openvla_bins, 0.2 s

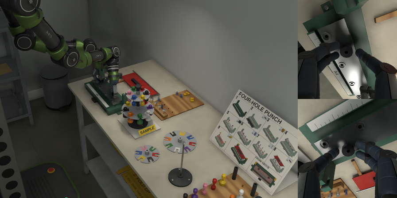R -195 -33 2023, -4 78 63, -21 -62 75, 32, tips 0 -25 145, 12 24 147, -12 24 147. L -279 -113 2133, -9 81 58, 99 1 14, 32, tips 0 25 145, 12 -24 146, -12 -24 146. Base. Camera 2038, 2 -81 -58

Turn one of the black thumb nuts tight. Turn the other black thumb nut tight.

128 128 128 128 127 129 65 128 128 128 128 128 128 128 128 128 128 128 128 128 128 128 65 128 128 128 128 128 128 128 128 128 128 128 128
